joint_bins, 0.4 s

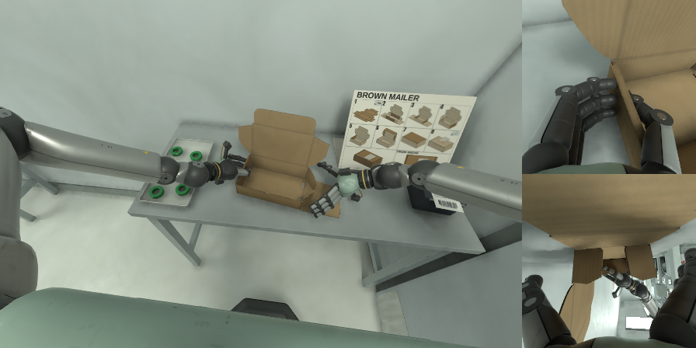R joints 78 57 -107 96 -19 29 -36, 550 -128 46, 12 84 -54, -99 14 0, 126, tips 0 -102 126, 23 101 129, 0 100 130, -23 101 129. L joints 94 47 -136 111 9 -28 -171, 621 135 41, 70 -43 -57, -49 -87 6, 5, tips 0 26 145, 23 0 137, 0 4 135, -23 7 134. Torso joints 696. Base. Camera 129 8 617, 62 7 -78, 12 -99 0

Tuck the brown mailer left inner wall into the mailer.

125 121 130 132 133 115 135 254 128 128 128 128 128 128 128 128 128 128 128 128 127 128 128 127 129 128 128 0 128 128 128 128 128 128 128 128 128 128 128 128 129 128 128 128
